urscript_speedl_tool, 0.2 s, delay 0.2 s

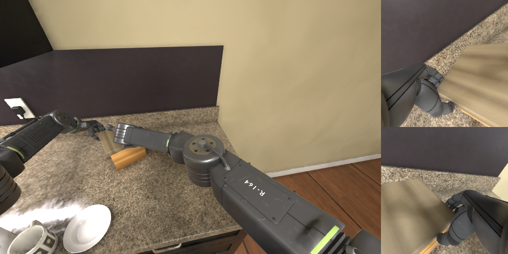R -255 460 504, -40 89 22, 42 -4 91, 54, tips 3 14 103, 16 84 105, 3 78 105, -11 73 102, -23 76 91. L -428 455 529, 22 97 8, 7 7 -100, 39, tips 10 -18 103, 16 -73 105, 3 -65 105, -10 -65 102, -23 -66 92. Camera 582, 0 60 80, 100 0 0

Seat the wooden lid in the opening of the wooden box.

speedl(in_tool([-0.013, 0.007, -0.005, -0.01, -0.04, 0.01]), a=5) # right
rq_move(129) # right
set_thumb([0.000, 0.000, 0.000]) # right
set_index([0.000, 0.000, 0.000]) # right
set_middle([0.000, 0.000, 0.000]) # right
set_ring([0.000, 0.000, 0.000]) # right
set_little([0.000, 0.000, 0.000]) # right
speedl(in_tool([0.010, -0.001, 0.011, 0.00, 0.03, -0.01]), a=5) # left
rq_move(180) # left
set_thumb([0.000, 0.000, 0.000]) # left
set_index([0.000, 0.000, 0.000]) # left
set_middle([0.000, 0.000, 0.000]) # left
set_ring([0.000, 0.000, 0.000]) # left
set_little([0.000, 0.000, 0.000]) # left
